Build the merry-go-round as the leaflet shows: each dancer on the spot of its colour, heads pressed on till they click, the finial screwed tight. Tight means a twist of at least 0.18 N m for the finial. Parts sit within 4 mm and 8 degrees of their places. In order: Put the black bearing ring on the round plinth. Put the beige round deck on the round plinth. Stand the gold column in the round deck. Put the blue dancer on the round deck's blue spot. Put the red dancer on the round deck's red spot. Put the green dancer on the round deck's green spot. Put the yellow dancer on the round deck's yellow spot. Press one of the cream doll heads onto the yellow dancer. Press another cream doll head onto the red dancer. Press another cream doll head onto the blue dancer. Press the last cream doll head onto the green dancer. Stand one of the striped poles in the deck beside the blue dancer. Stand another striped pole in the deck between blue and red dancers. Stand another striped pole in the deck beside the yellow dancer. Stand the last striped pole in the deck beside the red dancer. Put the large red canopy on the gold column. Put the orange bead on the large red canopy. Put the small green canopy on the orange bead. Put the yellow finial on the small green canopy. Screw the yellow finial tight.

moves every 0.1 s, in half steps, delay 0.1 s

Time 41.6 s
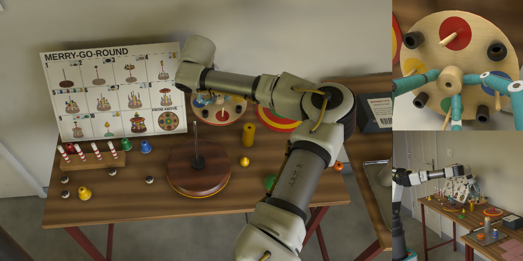C554 R507722449515593532405505530030t500465705i515505700m487505699e561640361

R488350465496500498500e502440485
R485354453496500498500e501440483
R483356445496498498500e503444482
R480362433496498498500e505444478
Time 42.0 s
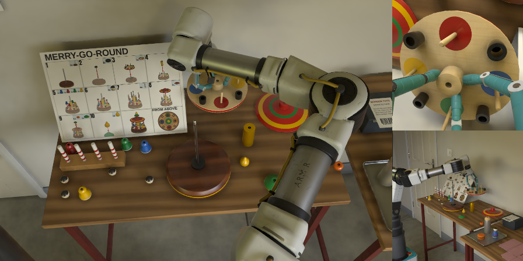C554 R506700444516594531405506529030t500465705i515505700m487505699e562630358

R477368420496498498500e504442476
R474380408
R469390397496500498500
R468404386496500498500
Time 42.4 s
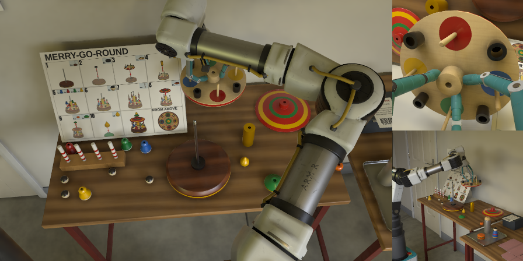C554 R502680431516594530404507528030t500465705i515505700m487505698e563620354

R464416377496498498500
R462434369496498498500e508458471
R460452363496498498500
R460474363494500499500
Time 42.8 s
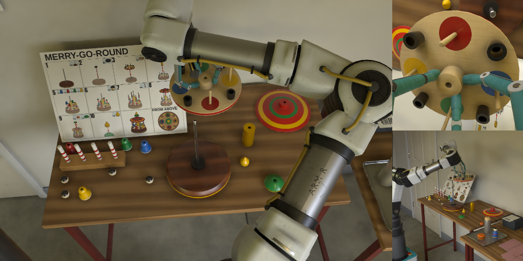C554 R497668413516594528404508527030t500465705i515505700m488505698e564614350

R463496370494500499500
R470514398
R479524428496500498500
R488522461
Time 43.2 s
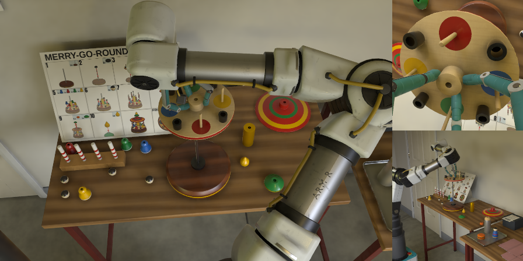C554 R491667394517595527404510527030t500465705i515505700m487505698e565609347

hold
R496504490
hold
hold
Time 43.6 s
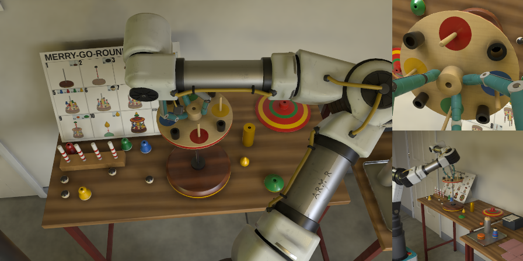C554 R490670391518595526404510527030t500465705i515505700m487505698e565610347

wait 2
R497500499500502500500
R497504499500504500500e502500499
R497508499
R497508499500504500500
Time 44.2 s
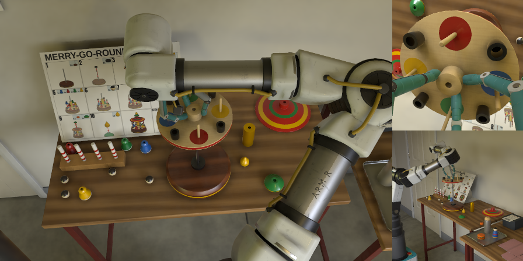C554 R490671391518595525405510528030t500465705i515505700m487505698e565610347

R498510497500504500500
R498510497
R498512497
R498510497
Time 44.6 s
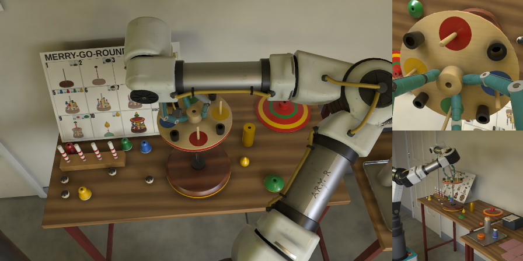C554 R490673391518595525405510530030t500465705i515505700m487505698e565610347

R498510497
R496510498
R496510498
R498512497
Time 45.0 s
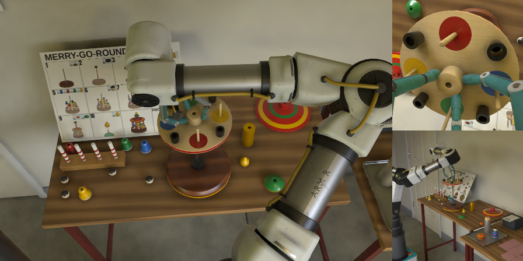C554 R490675391518595525405510530030t500465705i515505700m487505698e565611348

R499512498
R499510498
R498496497
hold
